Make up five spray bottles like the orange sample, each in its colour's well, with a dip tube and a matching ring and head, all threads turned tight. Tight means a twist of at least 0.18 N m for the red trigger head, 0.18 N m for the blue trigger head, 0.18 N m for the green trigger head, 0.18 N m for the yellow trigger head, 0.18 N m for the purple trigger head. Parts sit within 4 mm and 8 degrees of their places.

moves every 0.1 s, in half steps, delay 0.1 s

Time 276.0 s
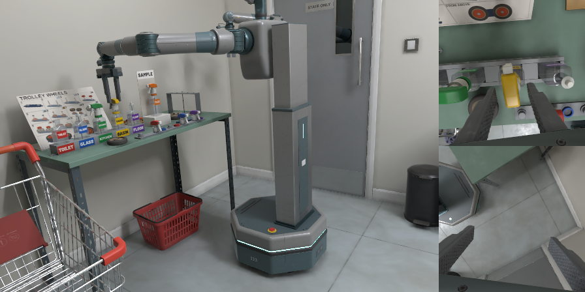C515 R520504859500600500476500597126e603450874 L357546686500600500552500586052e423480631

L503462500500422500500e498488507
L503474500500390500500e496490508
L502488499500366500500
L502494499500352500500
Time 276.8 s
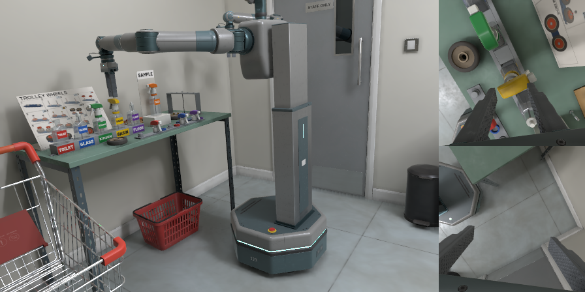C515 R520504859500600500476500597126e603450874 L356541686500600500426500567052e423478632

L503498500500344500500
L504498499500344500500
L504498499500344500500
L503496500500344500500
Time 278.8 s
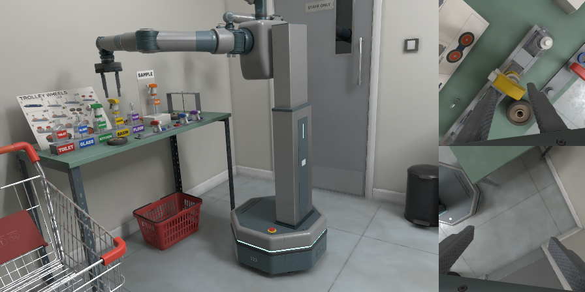C515 R520504859500600500476500597126e603450874 L357542686500600500596500527052e423478631

L503546500500448500500
L504536499
L503518500500488500460
L504504499500496500460
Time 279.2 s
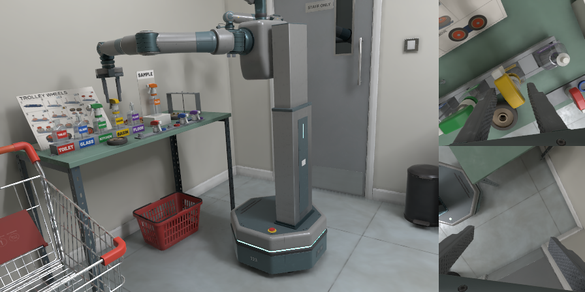C515 R520504859500600500476500597126e603450874 L356549686500600500584500554035e423480631

L503500500500500500490
L503500500500500500490
L503498500500500500475
hold
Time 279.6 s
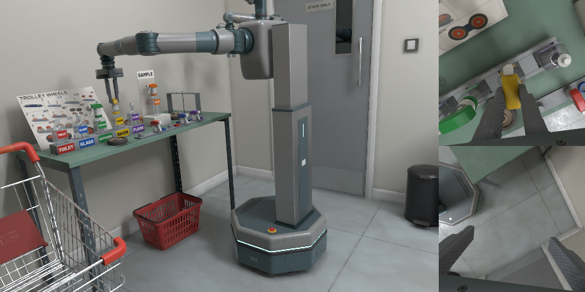C515 R520504859500600500476500597126e603450874 L356549686500600500584500554023e423480632

L503498500500508500500
L503498500500530500500
L503498500500560500500
L503498500500596500500
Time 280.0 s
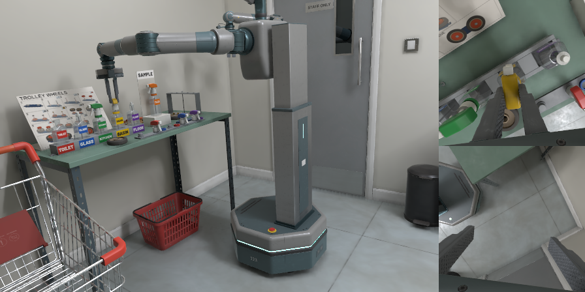C515 R520504859500600500476500597126e603450874 L356549686500600500588500547023e423480632

L503498500500624500500e498498504
L503498500500640500500
L503498500500648500500
L503498500500650500500
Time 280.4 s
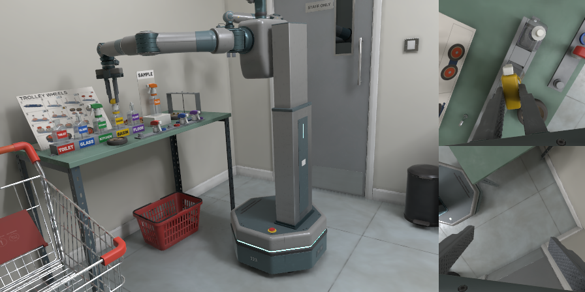C515 R520504859500600500476500597126e603449875 L356549686500600500596500473023e423480632

L503498500500650500500
Re494500499 L503498500500650500500e498498504
L503498500502652499500
L503498500502652499500
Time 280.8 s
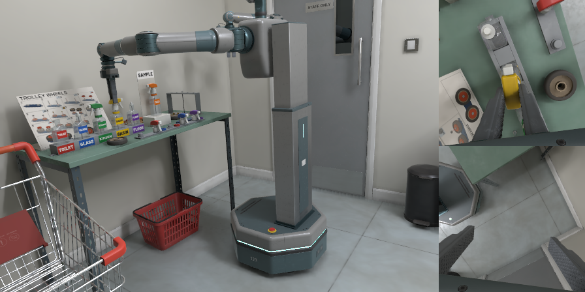C515 R520504859500600500476500597126e603449875 L356549686500600499545499411023e423480632

L503498500502652499500
L503498500500650500500
L504498499500650500500
Re494500499 L504498499500650500500e498498504
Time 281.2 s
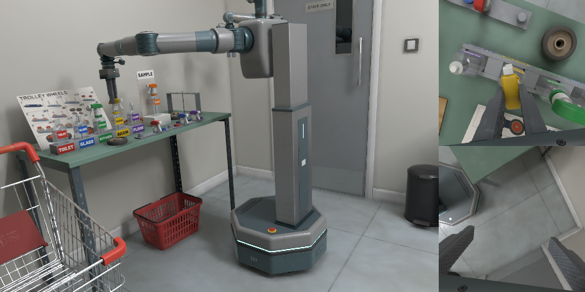C515 R520504859500600500476500597126e603449875 L356549686500600499464499407023e423481632

L503498500502652499500
L503498500502652499500
L503498500502652499500
L503498500500650500500
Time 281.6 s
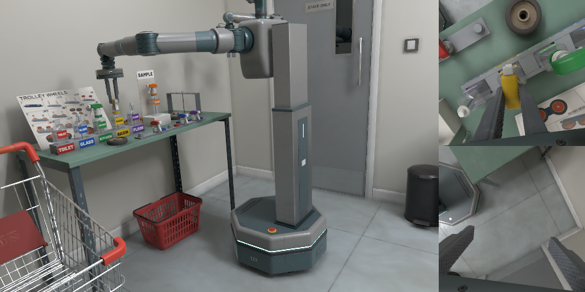C515 R520504859500600500476500597126e603449874 L356549686500600500407500464023e423481632

L503498500500650500500
L503498500500650500500e498498507
L503498500500652500500
L503498500500652500500
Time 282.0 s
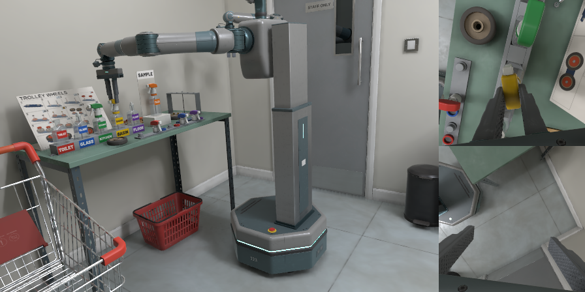C515 R520504859500600500476500597126e603449874 L356549686500600500411500545023e423481631

L503498500500652500500
L503498500500650500500
L503498500500650500500
L503498500500650500500e498496507
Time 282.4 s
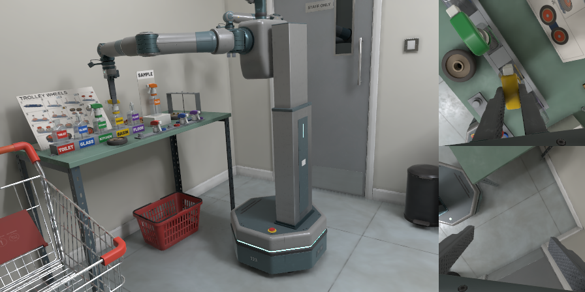C515 R520504859500600500476500597126e603449874 L356549686500600500473500596023e423481631

L503498500500644500500
L503498500500626500500
L503498500500600500500
L503498500500562500500
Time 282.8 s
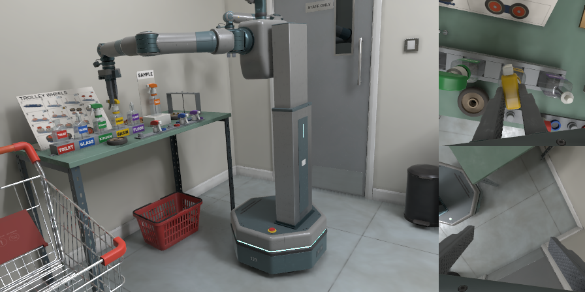C515 R520504859500600500476500597126e603449874 L356549686500600500544500590023e423481631

L503498500500532500500
hold
hold
hold
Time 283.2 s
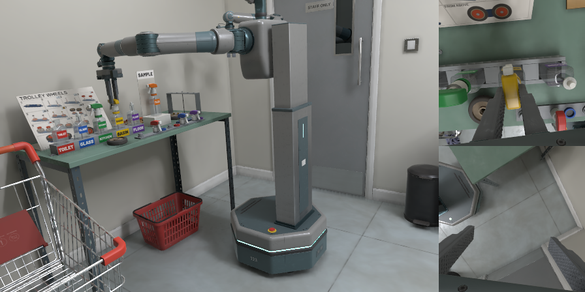C515 R520504859500600500476500597126e603449874 L356550686500600500556500583023e423481632

L503498500500500500529
hold
hold
hold
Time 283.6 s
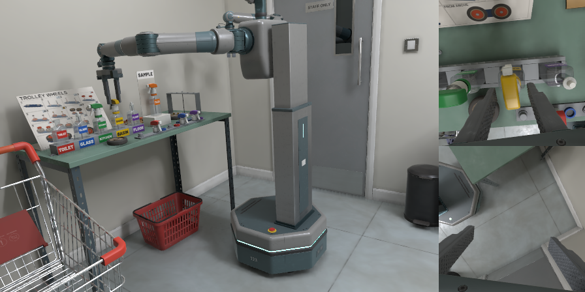C515 R520504859500600500476500597126e603449874 L356550686500600500556500583052e423481632

hold
L504482499500494500500
L504460499500486500500
L503450500500464500500
L503454500500436500500
L503468500500404500500
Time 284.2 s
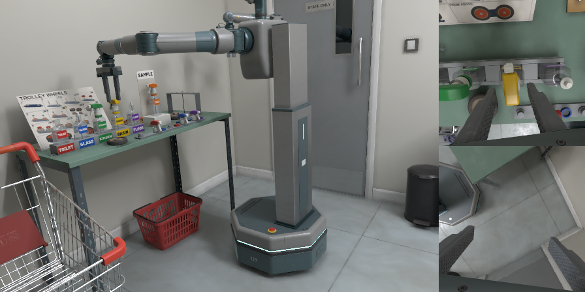C515 R520504859500600500476500597126e603449874 L357545686500600500546500589052e423479632

L503482500500376500500e496492508
L502492499500358500500e500496503
Re494502502 L502496499500350500500e499494506
L503498500500346500500
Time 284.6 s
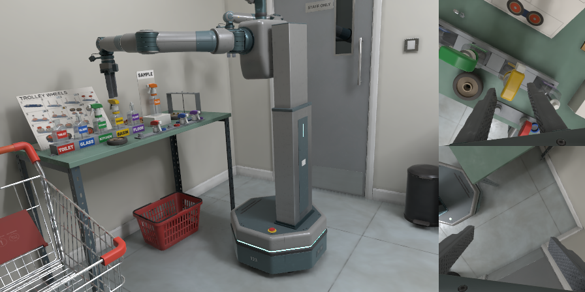C515 R520504859500600500476500597126e603449874 L356542686500600500481500598052e423478632

L504498499500344500500
L503496500501344502500
L503496500501344502500
L503498500500344500500
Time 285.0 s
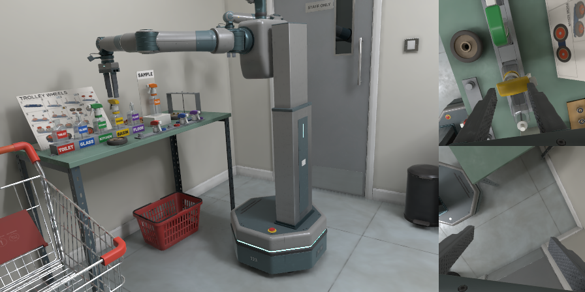C515 R520504859500600500476500597126e603450875 L356542686500600500413500550052e423478631

L503498500500344500500e496496508
L503498500500344500500
L503498500500344500500
L503498500500344500500
